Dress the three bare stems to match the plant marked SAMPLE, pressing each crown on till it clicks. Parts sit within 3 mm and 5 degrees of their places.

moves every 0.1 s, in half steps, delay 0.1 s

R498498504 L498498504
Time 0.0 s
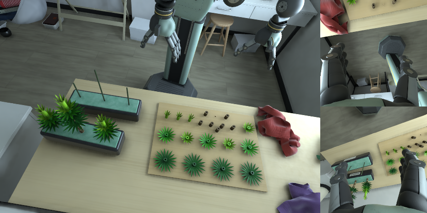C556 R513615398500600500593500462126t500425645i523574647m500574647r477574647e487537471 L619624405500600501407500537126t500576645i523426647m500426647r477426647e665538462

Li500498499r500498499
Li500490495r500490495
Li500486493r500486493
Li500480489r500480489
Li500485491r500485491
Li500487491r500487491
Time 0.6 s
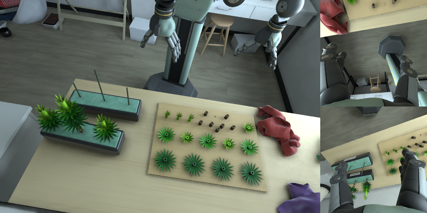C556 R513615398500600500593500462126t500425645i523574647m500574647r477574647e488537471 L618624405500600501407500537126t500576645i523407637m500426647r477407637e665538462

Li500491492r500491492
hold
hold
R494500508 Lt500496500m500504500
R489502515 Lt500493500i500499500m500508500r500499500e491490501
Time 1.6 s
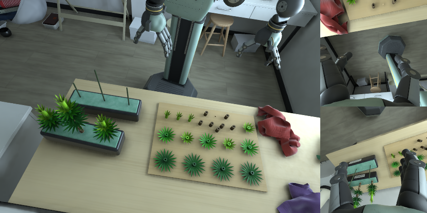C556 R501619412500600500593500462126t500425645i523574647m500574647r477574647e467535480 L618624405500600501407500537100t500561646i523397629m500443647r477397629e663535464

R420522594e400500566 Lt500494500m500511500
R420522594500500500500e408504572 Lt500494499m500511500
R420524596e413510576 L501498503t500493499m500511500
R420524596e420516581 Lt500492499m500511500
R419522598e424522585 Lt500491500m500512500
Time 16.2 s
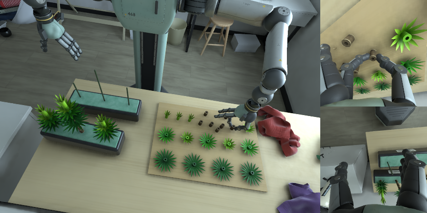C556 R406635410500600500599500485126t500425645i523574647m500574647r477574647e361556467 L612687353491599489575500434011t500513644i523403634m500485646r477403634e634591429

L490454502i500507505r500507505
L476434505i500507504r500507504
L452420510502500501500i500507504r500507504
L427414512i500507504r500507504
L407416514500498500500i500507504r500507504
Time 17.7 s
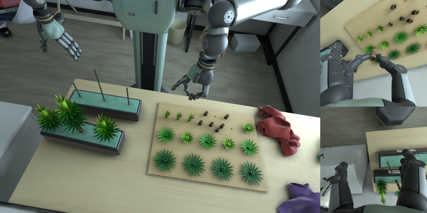C556 R406635410500600500599500485126t500425645i523574647m500574647r477574647e361556467 L542637364491599489579500439011t500513644i523421645m500485646r477421645e611555410

L383452519e414446463
L384454517501498503500e412454467
L381454519501498503500e407456469
L380456520499498502500e403462473
L382458521499496502500e398466478
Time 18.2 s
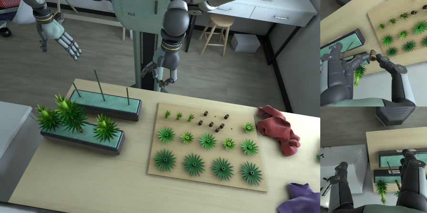C556 R406635410500600500599500485126t500425645i523574647m500574647r477574647e361556467 L510625368492599489581500441011t500513644i523421645m500485646r477421645e585541402

L382460521e393470485
L382462521500498500500e391474490
L380462520500498500500e388478498
L383464519499498502500e389482505
L385468520e389476524
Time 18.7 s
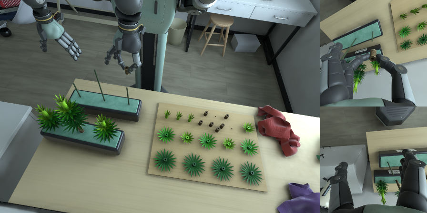C556 R406635410500600500599500485126t500425645i523574647m500574647r477574647e361556467 L477615374492599488583500444011t500513644i523421645m500485646r477421645e555534401

L392472519e392478534
L409478515e408490526
L427486512e426500516
L453496508501498503500e451506507
L476502505
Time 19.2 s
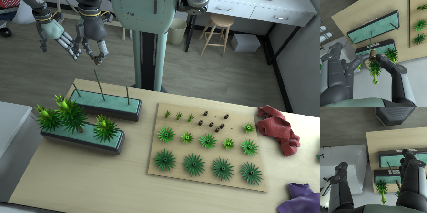C556 R406635410500600500599500485126t500425645i523574647m500574647r477574647e361555467 L453611378492599489583500444011t500513644i523421645m500485646r477421645e533531408

L492502503
hold
hold
hold
hold
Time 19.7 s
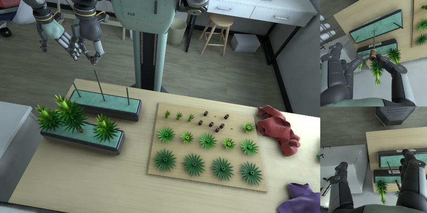C556 R406635410500600500599500485126t500425645i523574647m500574647r477574647e361556467 L452611378492599489583501444011t500513644i523421645m500485646r477421645e532532408

hold
L506500501
L508500501
L506498502
hold
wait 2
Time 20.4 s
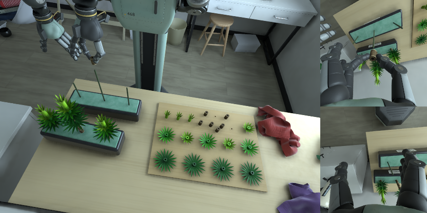C556 R406635410500600500599500485126t500425645i523574647m500574647r477574647e361556467 L452611378492599489583501444011t500513644i523421645m500485646r477421645e532532407

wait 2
L504502502
L502506501
L500508500
L501508498
L501508498499500502500
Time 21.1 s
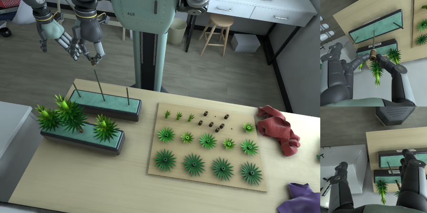C556 R406635410500600500599500485126t500425645i523574647m500574647r477574647e361556467 L452613377492599489583501444011t500513644i523421645m500485646r477421645e532533407

L503508499
L502508501
L502508501
L502510501501500503500
L502510501
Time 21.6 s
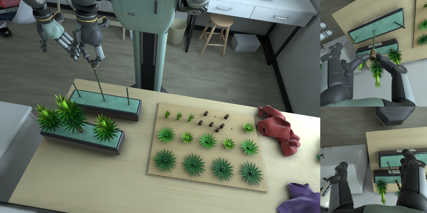C556 R406635410500600500599500485126t500425645i523574647m500574647r477574647e361556467 L452615377491599489583501444011t500513644i523421645m500485646r477421645e533534405

L502508501
L504508502
L503510503
L503510503
L502508501
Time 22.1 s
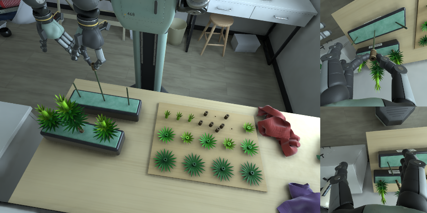C556 R406635410500600500599500485126t500425645i523574647m500574647r477574647e361556467 L452618377490599489583502444011t500513644i523421645m500485646r477421645e533536403

L502508501
L504506502
hold
hold
hold
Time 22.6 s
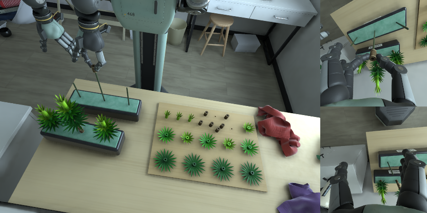C556 R406635410500600500599500485126t500425645i523574647m500574647r477574647e361556467 L452620376490599489583502444011t500513644i523421645m500485646r477421645e533536403

L501506503
L501516503497500501500
L504530502491500507500
L506540502482500512500
L507544505476500516500
L506544507472500519500e525510487
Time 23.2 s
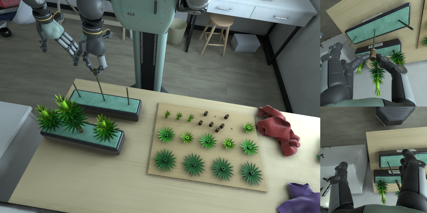C556 R406635410501600500599500485126t500425645i523574647m500574647r477574647e361556467 L452628376484597480583502444011t500513645i523421645m500485646r477421645e537539398

L504544506472500520500
L504544506472498520500
L505548504476498516500
L503556503482500512500
L501558503
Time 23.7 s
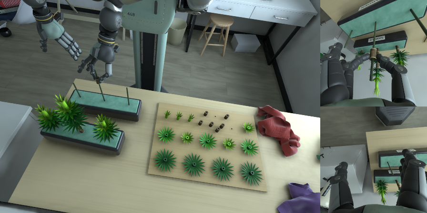C556 R406635410500600500599500485126t500425645i523574647m500574647r477574647e361556467 L452641377470585458583502444010t500513644i523421645m500485646r477421645e538544395

L504558502e478528484
L504556502
L501556503
L502558501
L502556501
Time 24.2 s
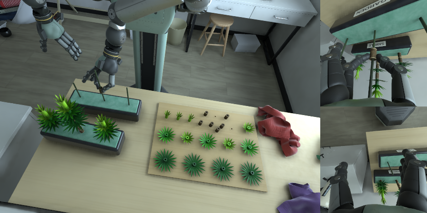C556 R406635410500600500599500485126t500425645i523574647m500574647r477574647e361556467 L452657377468584456583503444011t500513645i523421645m500485646r477421645e532553390

L502552501499500502500e481532489
L502546501
L501538503
L502530501
L502518501
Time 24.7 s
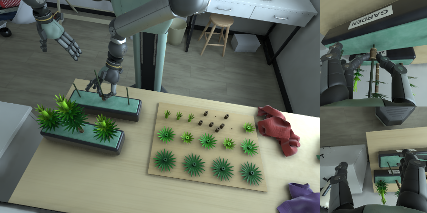C556 R406635410500600500599500485126t500425645i523574647m500574647r477574647e361556467 L452670377468584456583503444011t500513645i523421645m500485646r477421645e529560388

L504510502
hold
L501502503
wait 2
L502500501t500495498i500501500m500510496r500501500
L502498501t500498499m500504499
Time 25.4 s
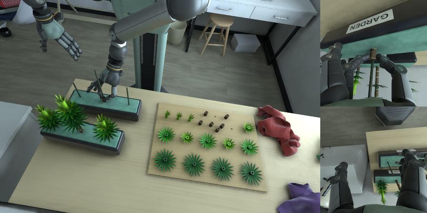C556 R406635410500600500599500485126t500425645i523574647m500574647r477574647e361556467 L452671377468584456583503444011t500514645i523422645m500485646r477422645e528562388

Lt500501500i500499500m500499500r500499500
L503496503i500499500r500499500
L507492509t500501500m500499500
L517486516t500501500
L538482523t500503500m500497500
L561480526i500496498m500499500r500496498e536474502
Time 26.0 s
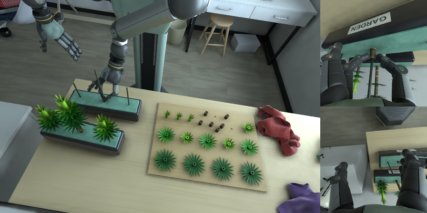C556 R406635410501600500599500485126t500425645i523574647m500574647r477574647e361556467 L456669380468584456583503444015t500516645i523421645m500483646r477421645e531559388

L587480524501500498500t500507500i500487493m500495500r500487493e559470499
L611482521504500495500t500508500i500483489m500494500r500483489e586472498
L623486512509500495500i500484489m500495500r500484489e611478500
L632488502512498492500m500498500r500488491
L633490494513498490500i500492494r500492494
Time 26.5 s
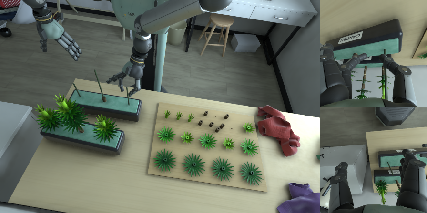C556 R406635410501600500599499485126t500425645i523574647m500574647r477574647e361556467 L485665383471587461583503445029t500524645i523403634m500477646r477402633e557552388

L633492490514500488500i500495496r500496496e650498525
L633494485514500488500
L630496482516498489500i500499499r500499499e659540545
L631500480516498489500e661580550
L633506479514498487500r500497498e643588557
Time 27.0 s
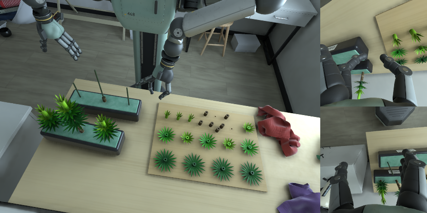C556 R406635410501600500599499485126t500425645i523574647m500574647r477574647e361556468 L520664379480594473584502445030t500525645i523399630m500477646r477400632e600560398

L635510480514498487500i500498498r500496497e619580567
L633514483514498487500r500498498e594566569
L628524490514498488500e572554566
L625532493512498488500r500499499e556544561
L622542494509500489500e548544560
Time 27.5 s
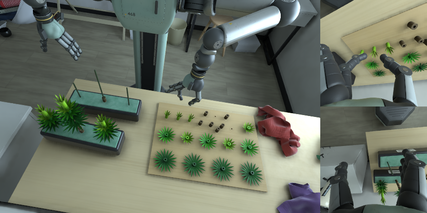C556 R406635410500600500599500485126t500425645i523574647m500574647r477574647e361556468 L556670375490598485584501446030t500525645i523399631m500477646r477399631e626578417

L614546492507500494500e540546559
L595542491503498497500e533544551
L577534492e522536540
L551520493499500497500e515526526
L529512497e507514514
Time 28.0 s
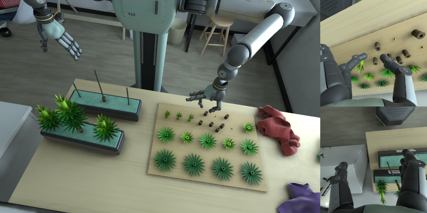C556 R407635410500600500599500485126t500425645i523574647m500574647r477574647e361556467 L579680373492599489584501446030t500525645i523399631m500477646r477399631e635589431

L513504499
hold
L499498502
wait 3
L497498501
L496498500
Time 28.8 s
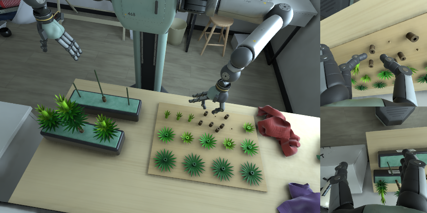C556 R406635410500600500599500485126t500425645i523574647m500574647r477574647e361556467 L581681372493599488584500446030t500525645i523399631m500477646r477399631e635590431

hold
hold
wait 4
L498506504
L496514505
L496526505
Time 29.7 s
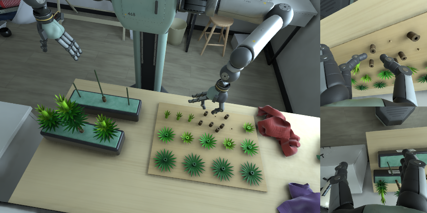C556 R406635410500600500599500485126t500425645i523574647m500574647r477574647e361556467 L580682372493599488584500446030t500525645i523399631m500477646r477399631e635590431

L498532504t500498500i500498498m500501500
L501524503t500495500m500504500
L500514500
L499506502t500495500i500498498m500504500
Lt500495500m500504500
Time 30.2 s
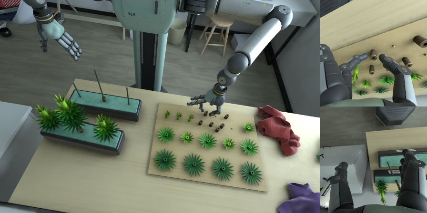C556 R406635410500600500599500485126t500425645i523574647m500574647r477574647e361556467 L580688372493599488584500446023t500521645i523399631m500480646r477399631e634591429

Lt500495500m500504500
Lt500495500m500504500
Lt500495500m500504500
Lt500495500m500504500
Lt500499499m500502499r500499499
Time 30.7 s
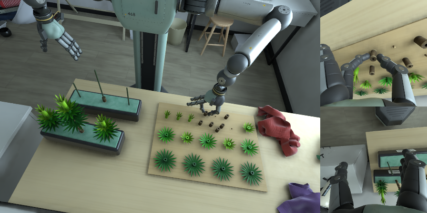C556 R406635410500600500599500485126t500425645i523574647m500574647r477574647e361556467 L580688373493599488584500446013t500515645i523400631m500484647r477399631e634591429

L499500502t500496498i500499499m500507497r500501500
L500498500t500493497i500503502m500512495r500504503
L502490501t500492497i500506505m500512495r500506505
L500478500i500507505m500512496r500506504
L488458502t500492497i500505503r500504503
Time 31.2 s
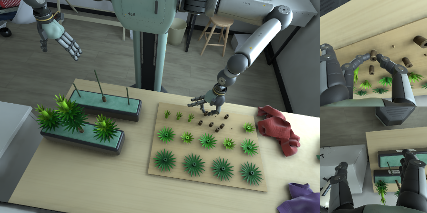C556 R406635410500600500599500485126t500425645i523574647m500574647r477574647e361556467 L580687372492599488584500446011t500514645i523406636m500485646r477406637e635591430

L473440502i500504502r500503502
L447426501i500506504r500505503
L425422503i500507504r500504502
L409420504i500507504r500504502
L402422506r500505502
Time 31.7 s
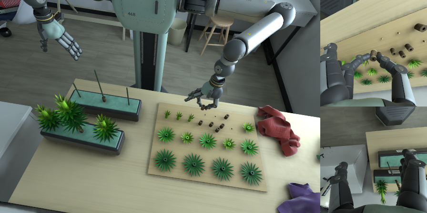C556 R406635410500600500599500485126t500425645i523574647m500574647r477574647e361556467 L567669373493599488584500446011t500514645i523415642m500486646r477413641e629582421

L398426504i500504502r500506503e438424432
L396430503e426406440
L394430504500502500500i500503501r500506503e416404447
L393432506e412420451
L394436504i500503501e412438456
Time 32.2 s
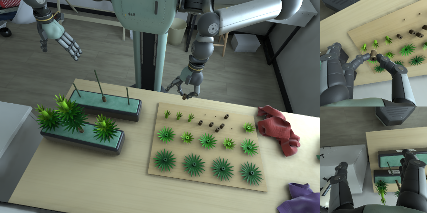C556 R406635410500600500599500485126t500425645i523574647m500574647r477574647e361556467 L539650373494599488584499446011t500514645i523420644m500486646r477420644e609560405

L394440504e409442463
L392440504e401430477
L389438505500502500500e397432486
L391442505e399450487
L391444505e401464488
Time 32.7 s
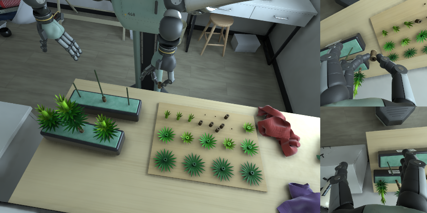C556 R406635410500600500599500485126t500425645i523574647m500574647r477574647e361556467 L509634374494599488584498445011t500514645i523422645m500486646r477422645e582543399

L387446504499502502500e399468492
L390450503e397472497
L389452505e394476504
L387456506e389482511
L389462505e392488514
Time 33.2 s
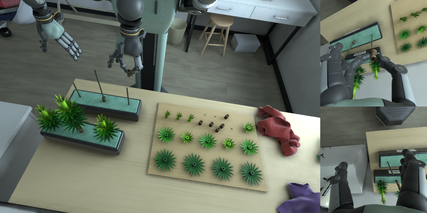C556 R406635410500600500599500485126t500425645i523574647m500574647r477574647e361556467 L478620375494599488583498445011t500514645i523422645m500486646r477422645e552535400

L396468503e394494518
L411480503e410502518
L431492503
L455500503
L475502502
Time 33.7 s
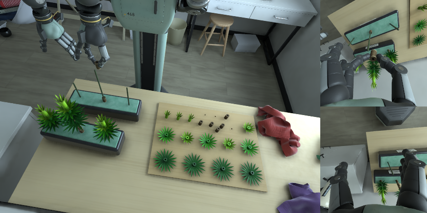C556 R406635410500600500599500485126t500425645i523574647m500574647r477574647e361556467 L453615376494599488583498445011t500514645i523422645m500486646r477422645e530535405

L491500501
hold
hold
hold
hold
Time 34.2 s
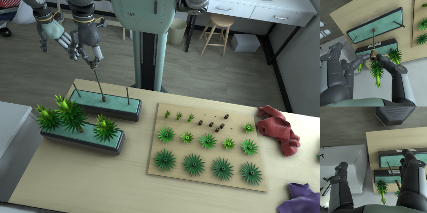C556 R406635410500600500599500485126t500425645i523574647m500574647r477574647e361556467 L451615376494599488583498445011t500514645i523422645m500486646r477422645e529536405

hold
L506500502
L507500503
hold
hold
hold
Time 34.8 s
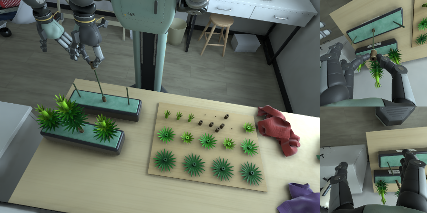C556 R406635410500600500599500485126t500425645i523574647m500574647r477574647e361556467 L451615376494599488583498445011t500514645i523422645m500486646r477422645e530536405

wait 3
L503500503
L505504504500502504500
L504508506501502507500
L505508504504500506500
L504508502
L503510503501500503500
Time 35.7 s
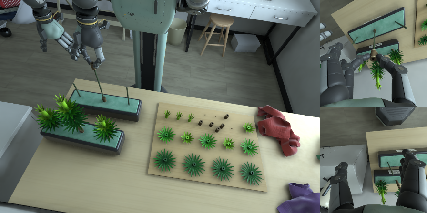C556 R406635410500600500599500485126t500425645i523574647m500574647r477574647e361556467 L452617377490599490583502444011t500514645i523422645m500486646r477422645e533537402

L503510503
L504510502
L504508502
hold
hold
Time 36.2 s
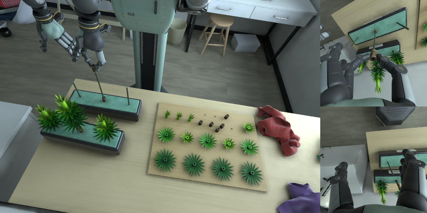C556 R406635410500600500599500485126t500425645i523574647m500574647r477574647e361556467 L452620377489599490583503444011t500514645i523422645m500486646r477422645e533539400

hold
L501504503
L502514501497500501500
L504530502489500506500
L506540502482498512500
L507544505476498516500
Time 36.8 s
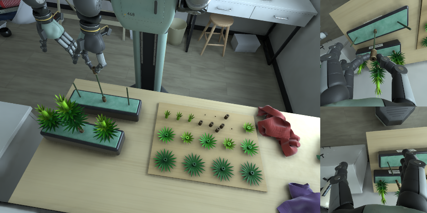C556 R406635410501600500599500485126t500425645i523574647m500574647r477574647e361556467 L452625377486598484583503444011t500514645i523422645m500486646r477422645e536541398

L504542506472500519500e525510487
L504542506472500520500
L504544506472498519500
L504550506476498516500
L503554503482500512500
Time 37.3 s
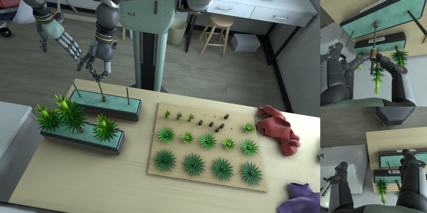C556 R406635410500600500599500485126t500425645i523574647m500574647r477574647e361556467 L452637377471587461583503444011t500514645i523422645m500486646r477422645e540545394

L504558502491500507500
L502556501e480528485
L502556501e480528487
L502554501
L502550501
